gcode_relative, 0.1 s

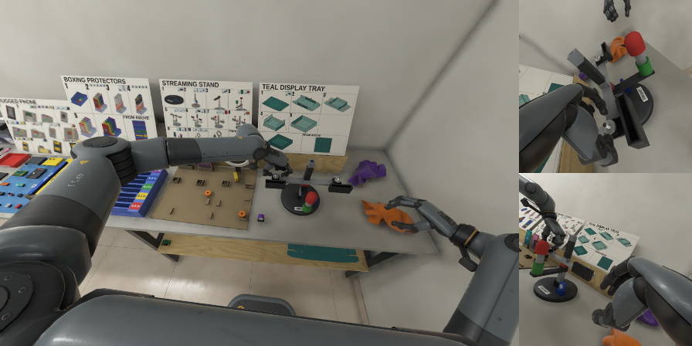R 430 -404 182, 32 50 -81, 82 28 49, 36, tips 17 20 124, 26 73 125, 6 73 125, -15 73 121. L 580 -15 159, 4 2 -100, -23 97 1, 20, tips 17 -21 108, 26 -70 109, 6 -44 70, -13 -41 63. Head 6 50. Camera 127 8 706, 64 7 -77, 10 -99 0

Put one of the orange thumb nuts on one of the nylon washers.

T1 G91 G1 X0.0 Y0.0 Z0.0 A0.0 B0.0 C0.0 S36.1
T2 G91 G1 X0.5 Y0.1 Z4.0 A0.0 B0.0 C0.0 S20.2
